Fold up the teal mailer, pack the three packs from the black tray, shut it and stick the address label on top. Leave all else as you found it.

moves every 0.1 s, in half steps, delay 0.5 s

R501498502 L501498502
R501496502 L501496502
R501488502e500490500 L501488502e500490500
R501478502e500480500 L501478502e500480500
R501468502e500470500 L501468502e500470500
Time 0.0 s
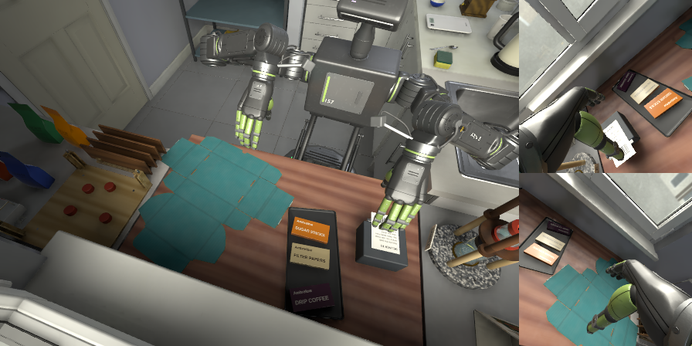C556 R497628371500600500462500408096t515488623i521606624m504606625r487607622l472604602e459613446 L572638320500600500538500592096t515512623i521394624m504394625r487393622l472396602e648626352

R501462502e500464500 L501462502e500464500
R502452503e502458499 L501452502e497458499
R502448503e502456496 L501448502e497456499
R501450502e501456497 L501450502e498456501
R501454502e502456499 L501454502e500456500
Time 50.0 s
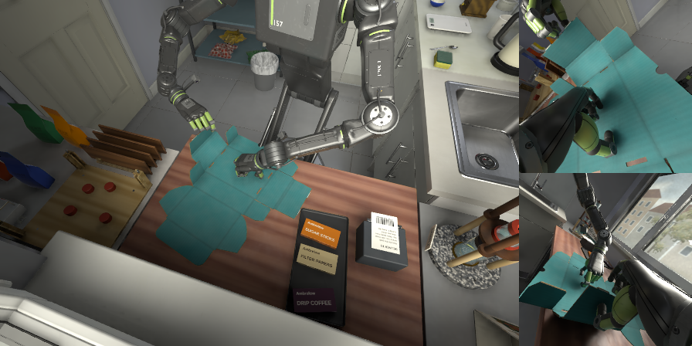C556 R455665402534588467564452439029t516516607i516578608m506544574r490540566l478539560e412617500 L486694380499600499590501456029t515484607i516423607m506456574r490460566l479461560e576621374

R510450494509496511500
R510454494508496509500 L505522504t498503503
R505472497 L504504502
R502494499503500501500 L503482498t498503503
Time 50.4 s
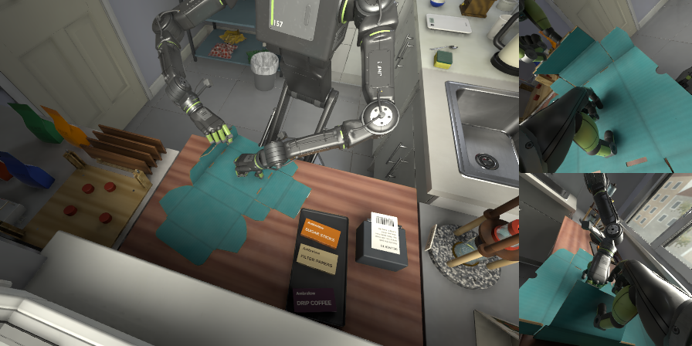C556 R467665390522596481573471438029t516516607i516578608m506544574r490540566l478539560e412613482 L486694379499600499590501456029t516484607i516423607m506456574r490460566l479461560e576622374

R503520501504498502500 L509464472503496505500t498503502
R509542504507498508500 L518454443503490510500t500500499
R516564507509498511500e514512476 L528460421504486511500t502498498
R515582505511496515500 L531470410504482511500t503498498
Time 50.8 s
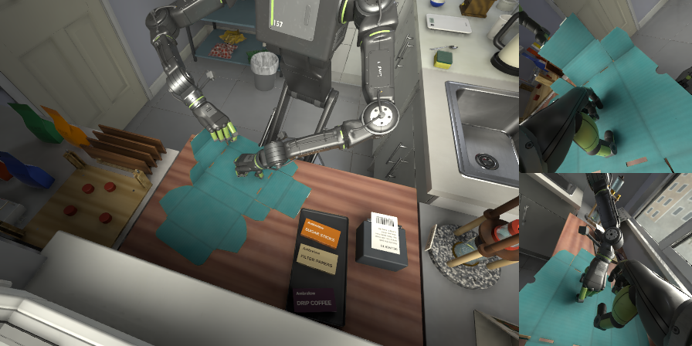C556 R468656389516598486576479438029t516516607i516578608m506544574r490540566l478539560e411607477 L486694380499600500589501455029t515484608i516423607m506456574r490460566l479461560e576621374

R514590504511496515500 L529474404504482511500
R511592503510498513500 L529476404504482511500
R506588503505498509500 L530482406503482510500
R502580503501498506500 L528494414502484508500
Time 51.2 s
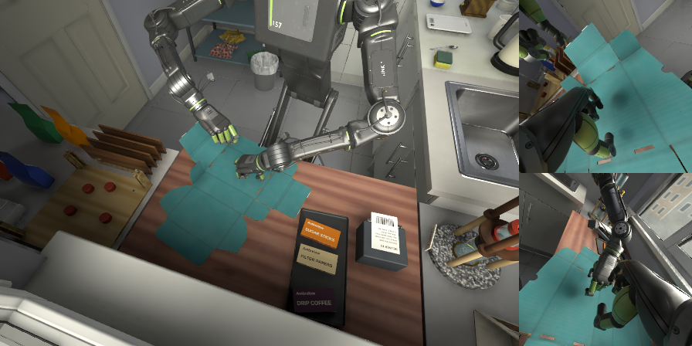C556 R469663389513599490577484438029t516516607i516578608m506544574r490540566l478539560e413608474 L488688371495600501591505459031t514486609i516423607m506456574r490460566l479461560e583619372

R500564504 L523526440501488506500
R502548503e516520491 L517558469
R501538502 L508564490
R498530501 L499548503
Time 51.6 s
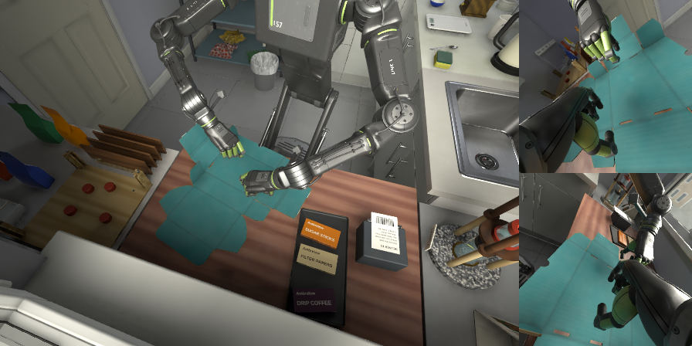C556 R471682390503600499580497440029t516516607i516578608m506544574r490540566l478539560e418615469 L494682350486599504595515473030t516484607i516423607m506456574r490460566l479461560e587618373

R499526503t499499500 L487524510e479508503
R500526504502500499500 L481508511e486500499
L483508510e491502501
Rt498498501
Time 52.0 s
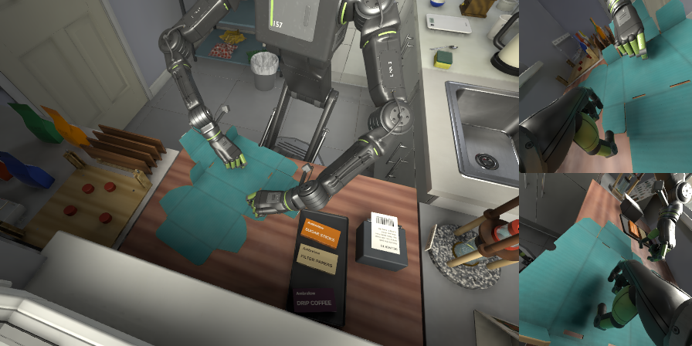C556 R472696390501600499580498440029t516517607i516578608m506544574r490540566l478539560e422620467 L498690338481598504596519479030t516484607i516423607m506456574r490460566l479461560e582624375

Rt498497501 Lt501499499
hold
hold
L493504504t501498499
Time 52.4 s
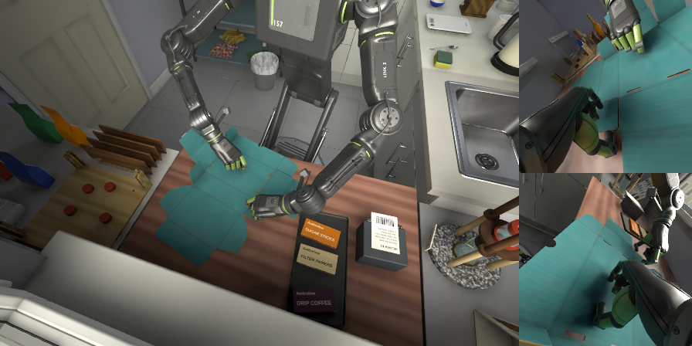C556 R471696390500600499580499440028t517517606i516578607m506544574r490540566l478539560e422620467 L496693340482598503596519479030t515485607i516423607m506456574r490460566l479461560e579624375

Rt498497501i500501500 L491500505
Rt497497501 L490494506502500503500
L490488506
L488484507503500505500
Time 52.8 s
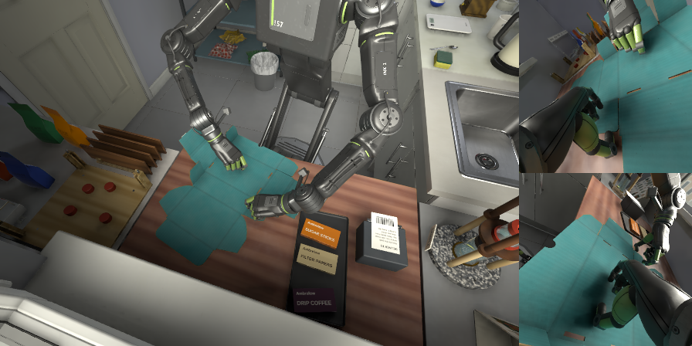C556 R471696390500600499580499439029t517517607i516577607m506544574r490540566l478539560e422620467 L496693340482598503596518479030t516485607i516423607m506456574r490460566l479461560e580624375

L488480507
L486476508503500505500
L484474509501500506500t502498499
Rt497498501 L483474510501500506500
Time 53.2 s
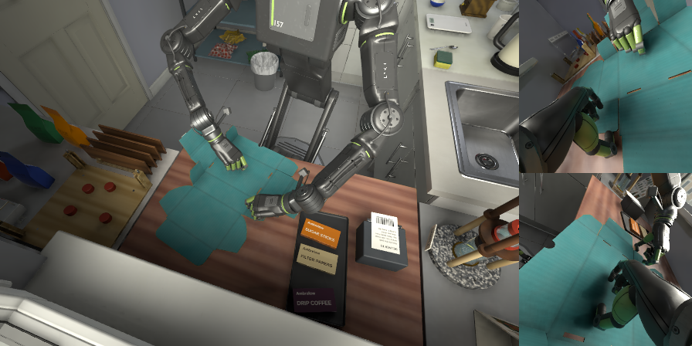C556 R472696389500600499580500439030t517516607i516578607m506544574r490540566l478539560e422620466 L496693340481598503596519479030t515484607i516423607m506456574r490460566l479461560e580624375

L479472512503500505500
Rt496499501 L476470514502500508500
L472472519502500508500t502498499
L467474522503500510500
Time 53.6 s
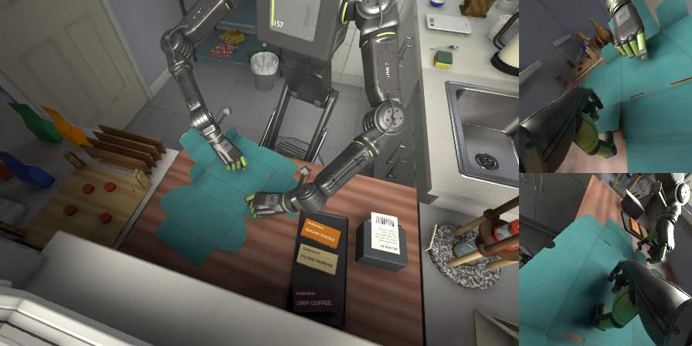C556 R472696389500600499580500439030t516516607i516578607m506544574r490540566l478539560e422620466 L496688340478597504595523480030t515484607i516423607m506456574r490460566l479461560e582623375

L460476526504500511500t502498499
L455484531504500511500
L450492534504500511500e484510505
Ri500499500 L444506535502500508500e475512505
